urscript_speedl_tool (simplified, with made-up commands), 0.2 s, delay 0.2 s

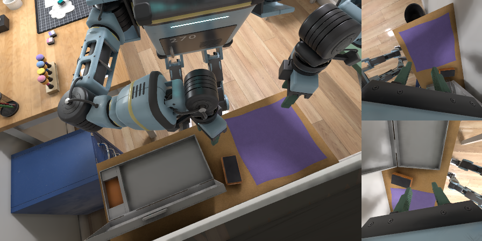R 16 576 224, 7 100 -7, -60 10 79, 51. L 231 504 301, 0 100 0, -23 0 -97, 51. Base. Camera 717, -10 90 42, 99 11 0

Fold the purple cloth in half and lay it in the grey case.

right: speedl(in_tool([-0.120, -0.086, 0.074, -0.09, 0.01, 0.38]), a=5)
right: rq_move(143)
left: speedl(in_tool([0.132, 0.002, 0.145, 0.00, 0.00, -0.69]), a=5)
left: rq_move(143)
set_base([0.000, 0.000, 0.00])
